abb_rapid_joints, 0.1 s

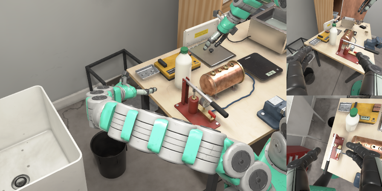R joints 42 0 -5 25 39 23 43, 512 -392 378, 43 19 -88, -5 -97 -24, 64, tips 0 -43 145, 12 38 146, -12 38 146. L joints -28 11 27 18 25 23 -13, 661 -65 309, 4 -92 -40, -100 -7 5, 113, tips 0 66 146, 12 -64 146, -12 -64 146. Camera 28 722 1176, 46 -58 -68, -81 -59 -4
T_ROB_R: MoveAbsJ [42.4,0.4,-5.4,25.5,39.3,22.9,43.0], vmax, fine, tool0;
T_ROB_R: g_MoveTo 64.4;
T_ROB_R: Set_thumb [0.0,-43.4,145.3];
T_ROB_R: Set_index [11.5,38.1,146.4];
T_ROB_R: Set_middle [-11.5,38.1,146.4];
T_ROB_L: MoveAbsJ [-27.9,11.1,27.5,18.1,24.8,22.7,-12.5], vmax, fine, tool0;
T_ROB_L: g_MoveTo 113.3;
T_ROB_L: Set_thumb [0.0,65.9,145.6];
T_ROB_L: Set_index [11.5,-64.4,146.5];
T_ROB_L: Set_middle [-11.5,-64.4,146.5];

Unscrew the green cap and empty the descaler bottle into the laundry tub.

T_ROB_R: MoveAbsJ [43.2,2.8,-9.0,22.6,39.5,24.3,48.4], vmax, fine, tool0;
T_ROB_R: g_MoveTo 66.8;
T_ROB_R: Set_thumb [0.0,-43.0,145.9];
T_ROB_R: Set_index [11.5,41.5,146.8];
T_ROB_R: Set_middle [-11.5,41.5,146.8];
T_ROB_L: MoveAbsJ [-36.7,13.8,28.5,15.2,31.7,23.8,-14.8], vmax, fine, tool0;
T_ROB_L: g_MoveTo 114.4;
T_ROB_L: Set_thumb [0.0,66.6,145.3];
T_ROB_L: Set_index [11.5,-64.6,146.7];
T_ROB_L: Set_middle [-11.5,-64.6,146.7];
